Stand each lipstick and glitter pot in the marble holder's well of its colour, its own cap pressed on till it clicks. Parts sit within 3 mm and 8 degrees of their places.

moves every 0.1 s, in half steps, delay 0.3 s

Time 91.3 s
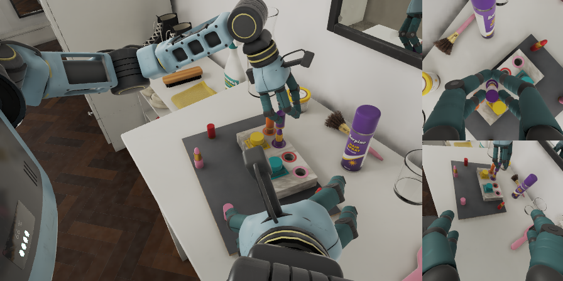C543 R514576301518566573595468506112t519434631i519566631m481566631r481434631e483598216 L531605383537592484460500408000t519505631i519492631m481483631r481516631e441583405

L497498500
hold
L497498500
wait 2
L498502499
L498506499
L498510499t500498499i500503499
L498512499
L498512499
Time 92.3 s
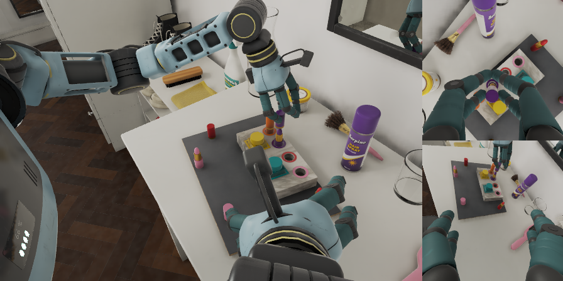C543 R514576301518566573595468506112t519434631i519566631m481566631r481434631e483598216 L531605383537591484460500408000t519505631i519492631m481483631r481516631e441583405

L498512499
L498512499
L498512499
L497512500
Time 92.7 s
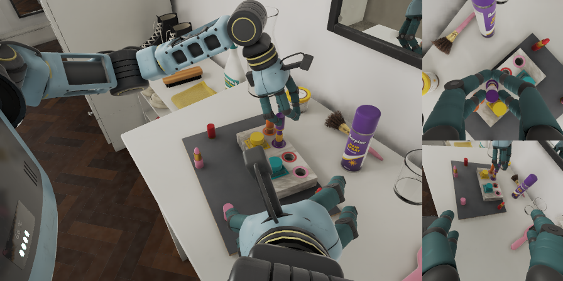C543 R514576301518566573595468506112t519434631i519566631m481566631r481434631e483598216 L531607383537591484460500408000t519505631i519492631m481483631r481516631e441584405

L497512500499500502500
L497514500
L498514499
L498514499
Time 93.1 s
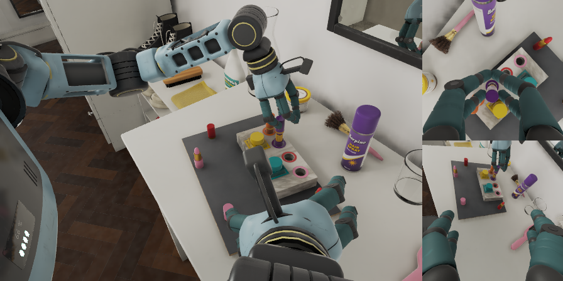C543 R514576301518566573595468506112t519434631i519566631m481566631r481434631e483598216 L531609383537591484460500408000t519505631i519492631m481483631r481516631e440585405

L498512499
L497512500
L497512500
L497512500i500503498
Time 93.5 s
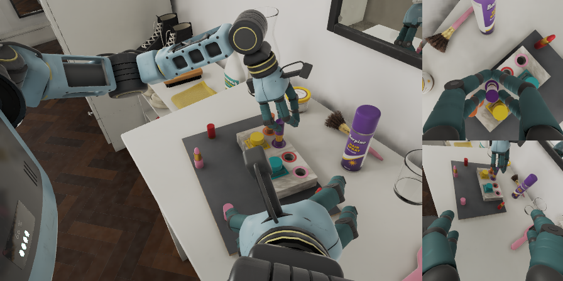C543 R514576301518566573595468506112t519434631i519566631m481566631r481434631e483598216 L531611383536592484460499408000t519505631i519492631m481483631r481516631e440586404

L498512499
L498510499
hold
hold
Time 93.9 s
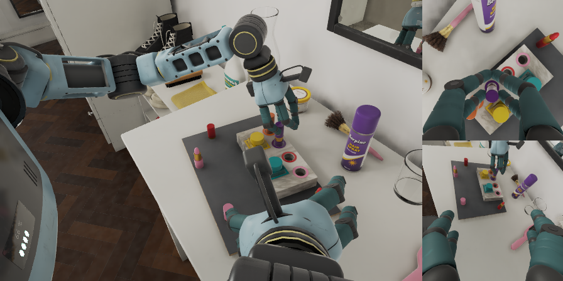C543 R514576301518566573595468506112t519434631i519566631m481566631r481434631e483598216 L531613383536592484460499408000t519505631i519492631m481483631r481516631e439586404

hold
hold
Lt500500499i500502499m500504499r500496499
L498496499t500508500i500495500m500501499r500500499
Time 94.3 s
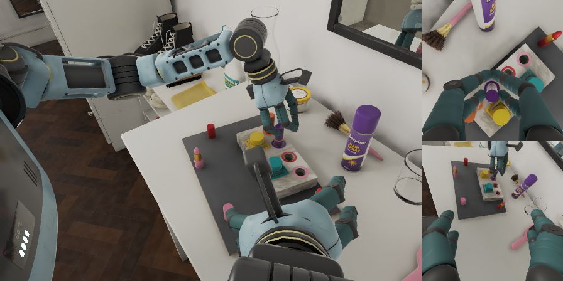C543 R514576301518566573595468506112t519434631i519566631m481566631r481434631e483598216 L531615383536592484460499408000t519505630i519491630m481483631r481516631e439587404

L498494499t500516501i500487501m500497500r500504500
L498490499t500517501i500486501m500495500r500506500
L497482500r500506500
L497476500t500505500r500503500
L499472502t500501500m500499500
L499474502t500495500i500504500m500505500r500496500e506484505
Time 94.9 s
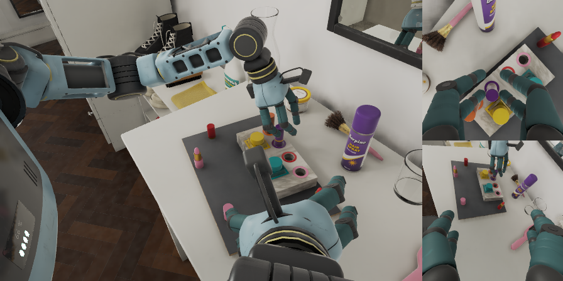C543 R514576301518566573595468506112t519434631i519566631m481566631r481434631e483598216 L531614383536592484460499408024t519520631i519480631m481480631r481520631e439587404

L500478500i500505500m500505500
L497484500t500495500i500505500r500496500
Lt500495500i500505500m500505500r500496500
Lt500495500i500505500m500505500r500496500
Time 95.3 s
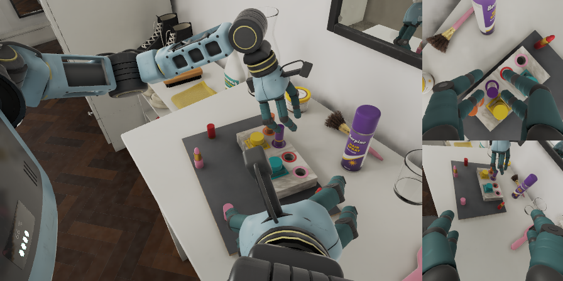C543 R514576301518566573595468506112t519434631i519566631m481566631r481434631e483598216 L531610383536592484460499408026t519521631i519479631m481480631r481521631e440585404

Lt500495500i500505500r500496500
L498500499t500495500i500505500m500505500r500496500
L498502499t500495500i500505500m500505500r500496500
L498504499t500495500i500505500m500505500r500496500
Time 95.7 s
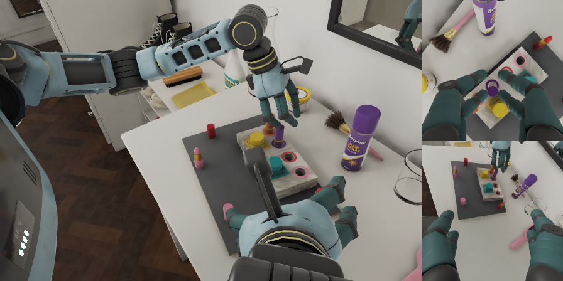C543 R514576301518566573595468506112t519434631i519566631m481566631r481434631e483598216 L531609383536592484460499408014t519514631i519485631m481485631r481516631e440584405

L498506499t500494500i500505500m500505500r500496500
L498506499t500495500i500505500m500505500r500496500
L498506499i500505500m500505500r500496500
L498506499m500503500r500496500
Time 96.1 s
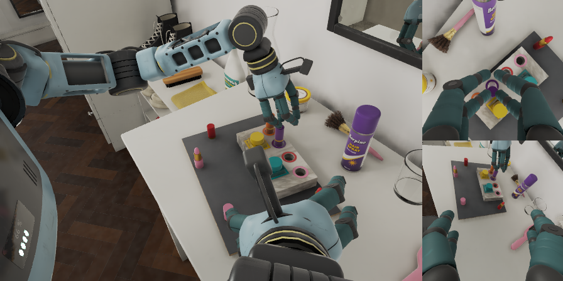C543 R514576301518566573595468506112t519434631i519566631m481566631r481434631e483598216 L531609383536592484460499408002t519508631i519490631m481491631r481512631e440584405

L500510500r500496500
L500514500t500496499i500505498m500503499r500497499
L500518500t500495498i500507497m500505498r500496498
L500524500
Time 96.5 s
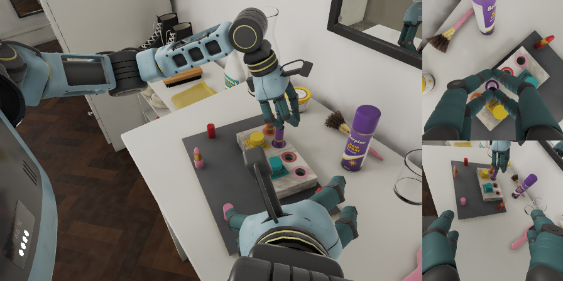C543 R514576301518566573595468506112t519434631i519566631m481566631r481434631e483598216 L531610383536592484460499408000t519506632i519493632m481494631r481508631e440584405

L500528500
L500528500i500507497m500505498r500495498
L500530500
L500528500500500500500t500496498r500494499
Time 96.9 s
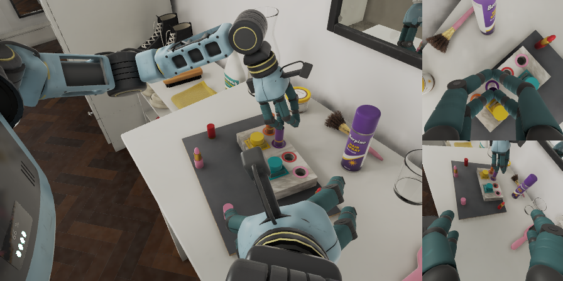C543 R514576301518566573595468506112t519434631i519566631m481566631r481434631e483598216 L531611383537592484460500408000t519505632i519493632m481495631r481509631e440585405

Lr500494499
L502528501i500506497
L502528501
Lt500497498
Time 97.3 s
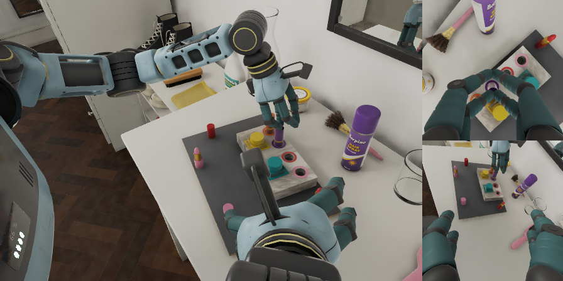C543 R514576300518566573595468506112t519434631i519566631m481566631r481434631e483598216 L531611383537592484460500408000t519505632i519493632m481495630r481509630e440585404

L500520500
L499504502
L497490500t500499499i500503498m500504500r500496499
L497480500t500506500i500495499m500496501r500503500
L500476490t500514500i500486500m500487501r500510501
L502476474500498497500t500516500i500484500m500484500r500512500
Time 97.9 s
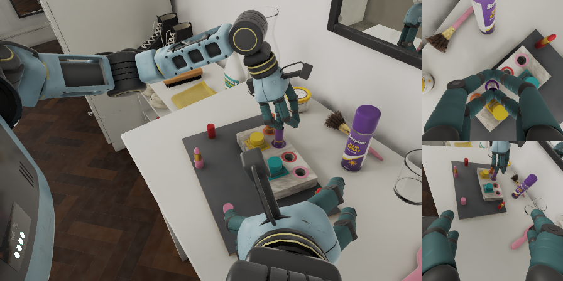C543 R514576301518566573595468506112t519434631i519566631m481566631r481434631e483598216 L531611383536592485460500408000t519506631i519493631m481495630r481508630e440585404

L511484453t500511500i500488500
L519490432500496497500i500494500
L528496411498494496500t500501500i500498500
L531498396498492496500m500499500
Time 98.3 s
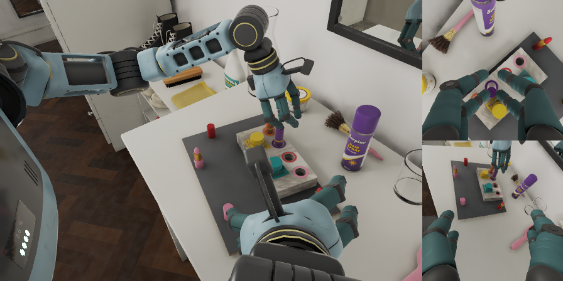C543 R515576301518567573595468506112t519434631i519566631m481566631r481434631e483598216 L532608382537592484461500408018t519518631i519483631m481486631r481515631e441584404

L533498387498492496500t500499500i500501500
L536498384498492496500
L533506387498492496500t500499500
L530520397498492496500e538502443
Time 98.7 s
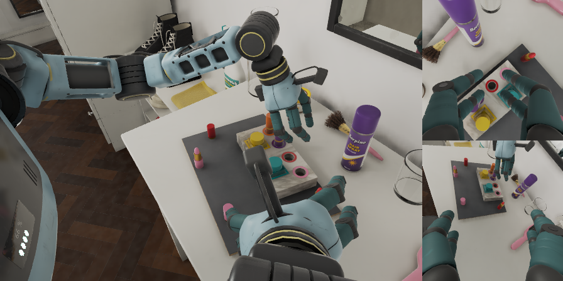C543 R515576301518567573595468506112t519434631i519566631m481566631r481434631e483598216 L536607369538591485463500407028t519522631i519478631m481479631r481520631e447585399

L524530415
L517538438500496497500
L510534460500498497500
L503522480
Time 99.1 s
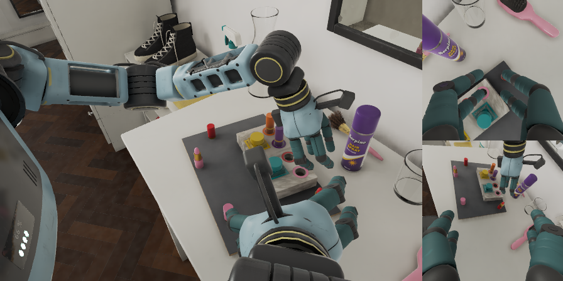C543 R515576301518567573595468506112t519434631i519566631m481566631r481434631e483598216 L542608350540590486468500405027t519521631i519479631m481479631r481521631e454585388

hold
L498502499
hold
hold
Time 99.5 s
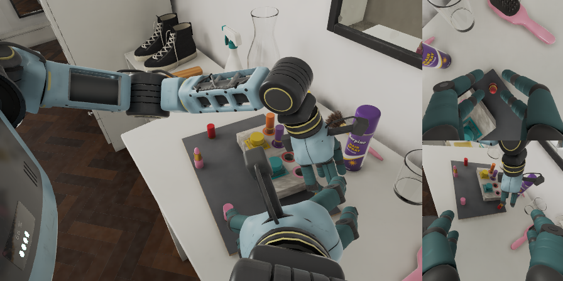C543 R515576301518566573595468506112t519434631i519566631m481566631r481434631e483598216 L545614342542590487469500405026t519521631i519479631m481479631r481521631e457587383

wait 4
L499500502
hold
hold
hold
L497516500
L497534500
L497546500
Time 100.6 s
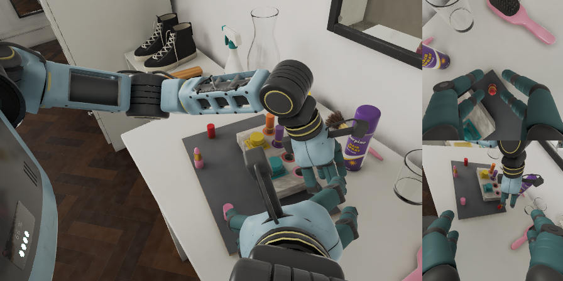C543 R515576301518566573595468506112t519434631i519566631m481566631r481434631e483598216 L545614342542590486469500405026t519521631i519479631m481479631r481521631e457587383

L496544502t500495500i500505500m500505500r500496500
L497532500
L497522500t500495500i500505500m500505500r500496500
Lt500495500i500505500m500505500r500496500
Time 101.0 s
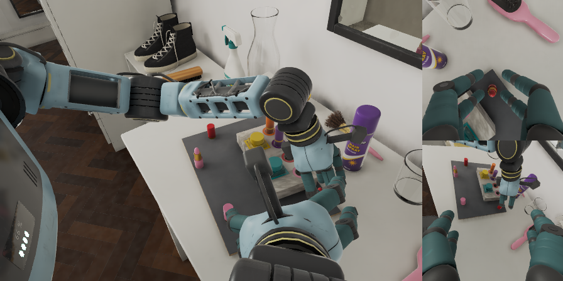C543 R515576301518566573595468506112t519434631i519566631m481566631r481434631e483598216 L545619341542590487469500405026t519521631i519479631m481479631r481521631e456589383

Lt500495500i500505500m500505500r500496500
Lt500495500i500505500m500505500r500496500
Lt500495500i500505500m500500499r500501500
Lt500495500i500505500m500499500
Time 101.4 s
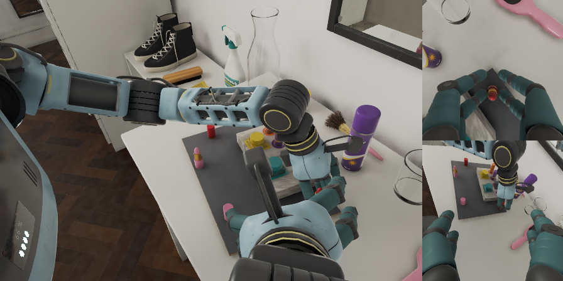C543 R515576301518566573595468506112t519434631i519566631m481566631r481434631e483598216 L545623341542590486469500405015t519515631i519484631m481484631r481516631e455590382

Lt500495500i500505500
Lt500495500i500505500
Lt500499500i500501500m500502500r500499500
Lt500496498i500506497m500508497r500493498
